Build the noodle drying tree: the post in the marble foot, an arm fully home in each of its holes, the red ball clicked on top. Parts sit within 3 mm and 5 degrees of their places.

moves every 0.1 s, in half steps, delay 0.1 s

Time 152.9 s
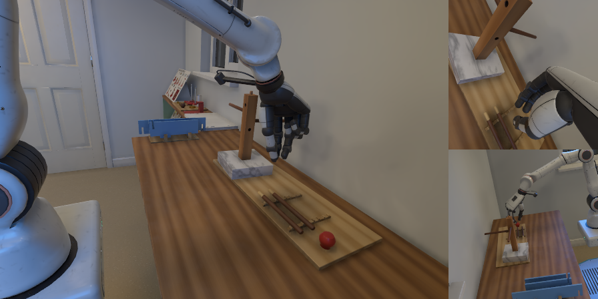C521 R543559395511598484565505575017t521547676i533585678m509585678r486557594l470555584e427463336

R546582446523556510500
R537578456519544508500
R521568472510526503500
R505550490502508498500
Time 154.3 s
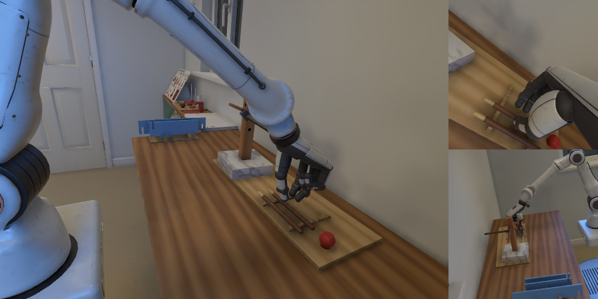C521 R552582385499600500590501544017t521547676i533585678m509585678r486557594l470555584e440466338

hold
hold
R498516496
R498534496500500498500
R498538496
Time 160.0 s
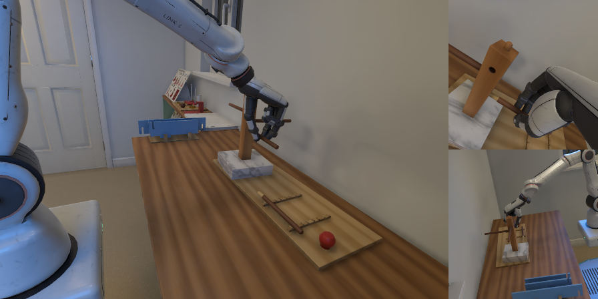C521 R534554425508600505593491536009t521551676i533581678m509581678r486561579l469559572e426463340

R492500515
R492498515
R495498512
R495498508502500500500
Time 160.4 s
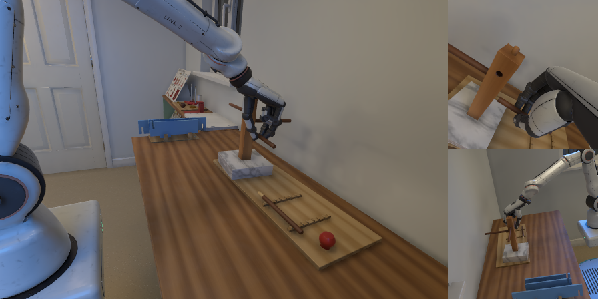C521 R533554428508600505593491536009t522551676i533581678m509581678r486561579l469559572e426463341

R496498504504500500500
R498500500504502500500
hold
Rt500507498
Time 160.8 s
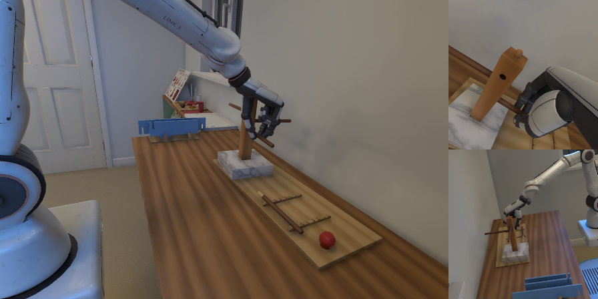C521 R532554430508599507593490535009t521551676i533581678m509581678r486561579l469559572e426463341

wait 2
Rt500504499i500498499m500498499
R498500498t501500500i500501500m500499500
Rt500499500m500501500
R498494498t500499500i500502500m500502500
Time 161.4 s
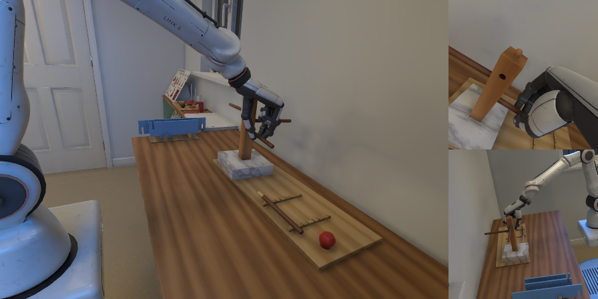C521 R532555430508599507593490535010t522550676i534581678m509581678r486561579l469559572e426463341

R496474498t500499500
R496456496
R499452488i500502500m500502500r500499502l500499502
R507464475r500496505l501498505
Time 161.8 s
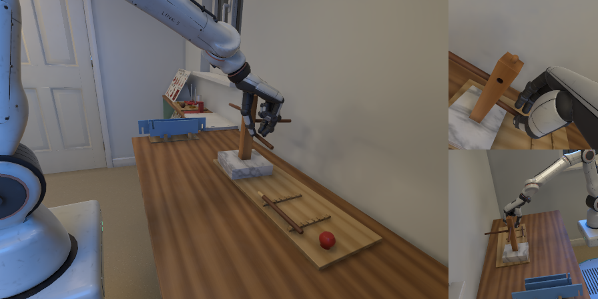C521 R532550429508599507593490535013t522549676i534583678m509583678r486561579l469559572e425463340

R519478448500498500500m500502500r500497509l500498504
R530490419502496500500r500500506l501498507
R539504397502496502500r500500504l500499505
R542516388500496500500t500499500r500500503l500500504
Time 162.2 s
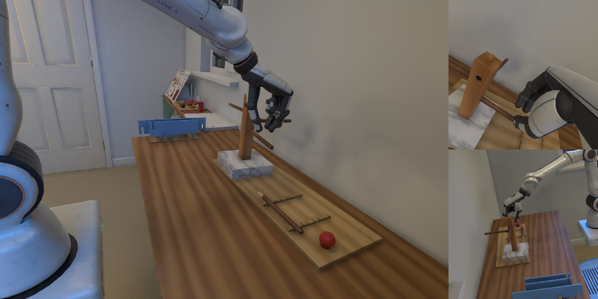C521 R536545419508599508593490536015t522549676i534585678m509585678r486558588l469557578e422462336

R535540391496496502500r500500503l501500502
R525562398493496505500r500500503l501500502
R511586413491494507500r500500503l501500502
R499598428491492507500r500499502l500500502
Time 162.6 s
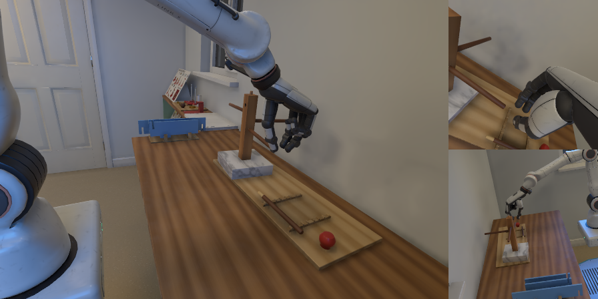C521 R544556393504600506591494540016t521548676i534585678m509585678r486558592l470556583e423462333

R494598441493492505500r500499502l500499501
R495590453494496503500
R497570474
R497550490
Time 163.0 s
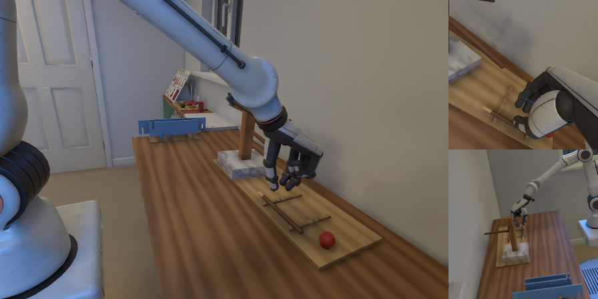C521 R543577381500600501590500544016t522548676i534585678m509585678r486557594l469555584e430463334

R498526498
hold
hold
hold
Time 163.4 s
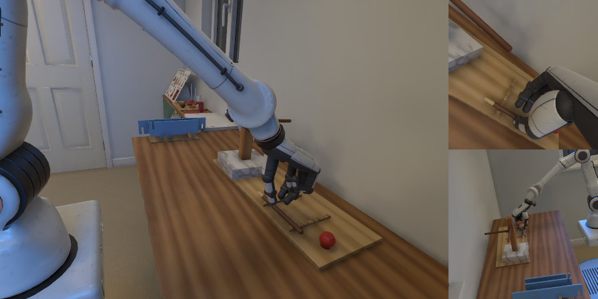C521 R543582380500600501590500544016t522548676i534585678m509585678r486557594l469555584e432463335

hold
R500518498500498500500
R500538498
R500542500
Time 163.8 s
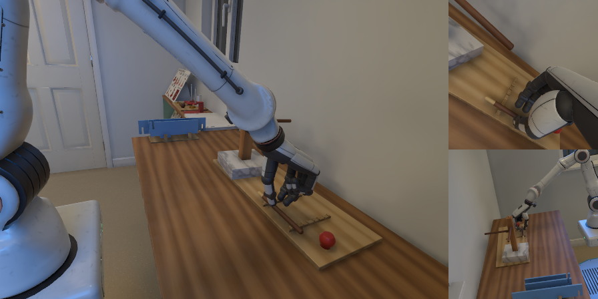C521 R543585380500600500589500545016t522548676i534585678m509585678r486557594l469555584e433464335

R498530500500500498500
R498516500
hold
hold
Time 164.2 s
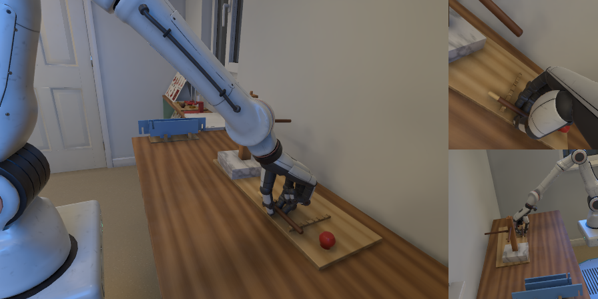C521 R543590381501600500589499545016t521547676i534585678m509585678r486557594l469555584e437465336

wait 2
Rt500504500i500496500m500495500
hold
Rt500504500i500496500m500495500
Rt500499500m499500500
Rt500503499m500498499r500500499
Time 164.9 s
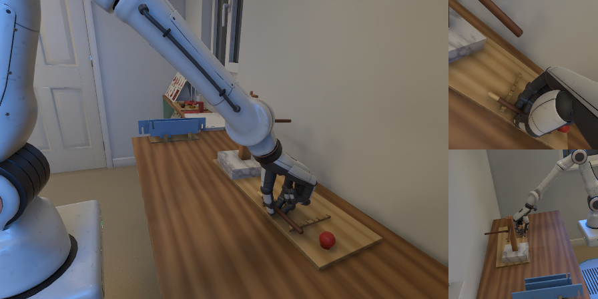C521 R543590381501600500589499545011t521549677i534581678m509582678r486557594l469555584e437465336

Rt500507498i499498499m500496498r500500496l501501497
Rt501509498i499497499l501501496
Ri499496499m499495498r500500496
Rr500500496l501501496
Rr500500496
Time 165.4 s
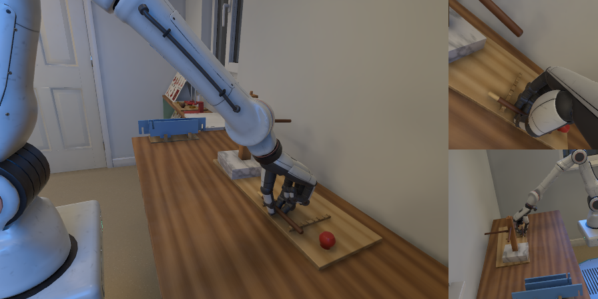C521 R543590381501600500589499545009t522551676i533581678m509581678r486557589l470556580e437465336

Rr499501496l501501497
Rr499501496l500501497
hold
R498486498r500501496l500501497
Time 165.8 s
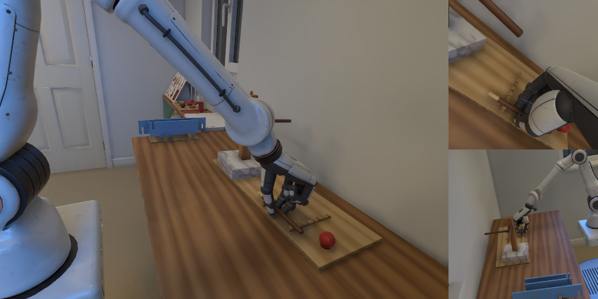C521 R543590381501600500589499545009t521551676i533581678m509581678r486558584l470558576e437465336

R498460498
R502438504498496496500r500501497l500501497
R507430513493490489500r500502498
R513432529486480478500
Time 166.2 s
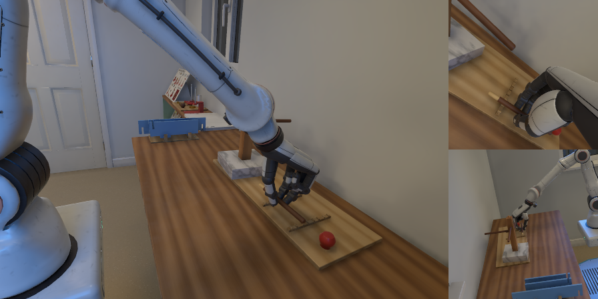C521 R544581381503600499588497547009t522551677i533581678m508580678r486558580l469559573e432463335

R521436546480468464500
R525440555477460453500t500508497r499502499
R524444557475458449500
R519452550477462453500
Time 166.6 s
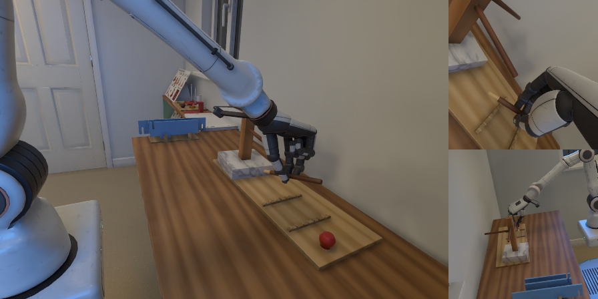C521 R550567391534593488571483569009t521551676i533581678m508580678r486561579l469559572e426462335

R512460543482466462500
R506462539485470466500
R504462539484468464500
R502456542480460458500
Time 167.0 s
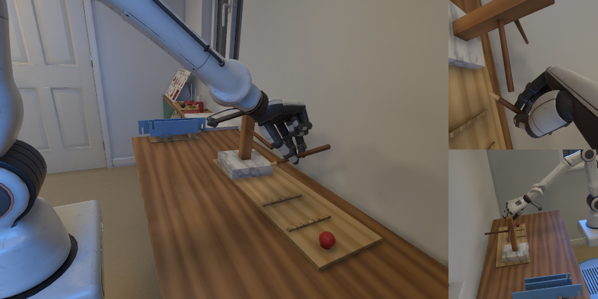C521 R555557400562577487545478587009t521551676i533581678m508580678r486561579l469559572e424462335

R500452542477454453500
R492454539476452455500
R486456535474452455500
R483456530474452455500
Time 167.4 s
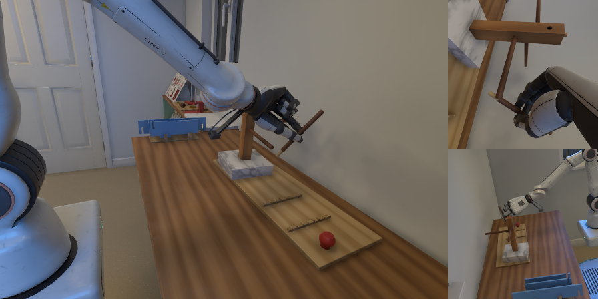C521 R555545410587549502506487599009t521551676i533581678m508580678r486561579l469559572e422462334

R475462528472450459500
R469466525470448461500
R464470520470450463500
R460474520470450463500
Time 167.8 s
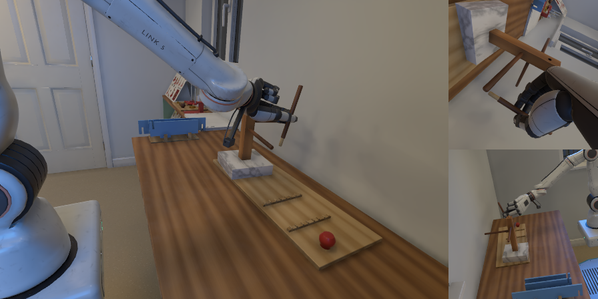C521 R548534419592519533464517592009t521551676i533581678m508580678r486561579l469559572e419461332

R456478516467450465500
R452484513465448466500
R451488511463448468500
R449492509463450470500
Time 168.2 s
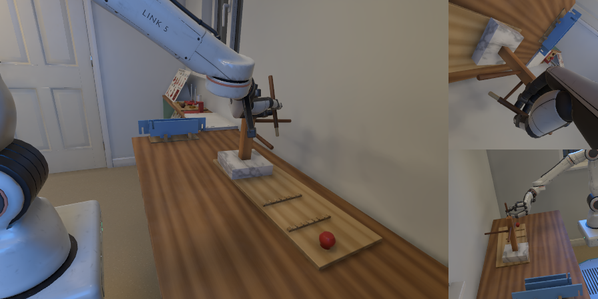C521 R537530424579509560444548568009t521551676i533581678m508580678r486561579l469559572e417461331

R449494507463450470500
R447496505461448470500
R447498505461448470500
R449500505461448470500
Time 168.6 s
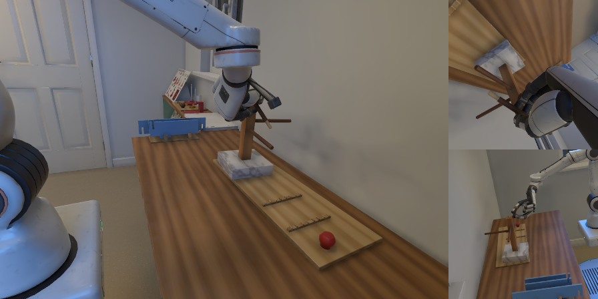C521 R522530427550515585442579520009t521551676i533581678m508580678r486561579l469559572e415461330

R449500505461448470500
R451500507463446472500
R453500507462446474500
R455500509462446474500
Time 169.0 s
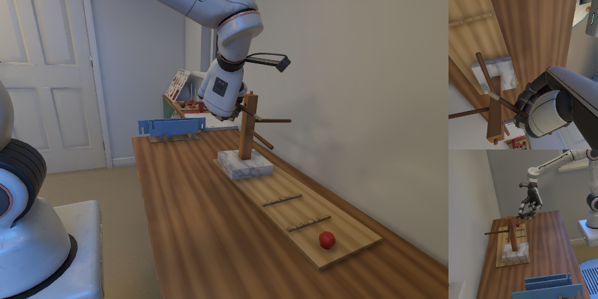C521 R509532429518534592462589475009t521551676i533581678m508580678r486561579l469559572e416461331

R454498513465444472500
R456498516464442474500t499508498i499495498m500497499
R458498518466444476500
R462496522468446477500
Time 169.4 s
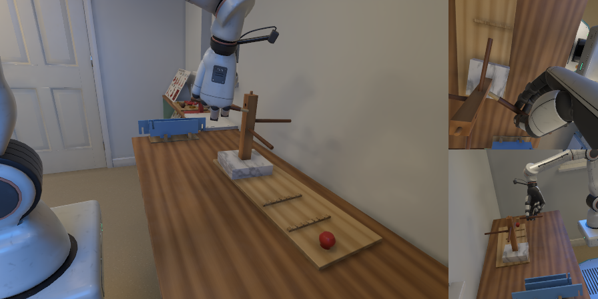C521 R499533431492554584493583445009t521551676i533580678m509581678r486561579l469559572e419461333

R469496525474452481500
R484498522481464486500
R502500518489480493500
R523498514496492498500
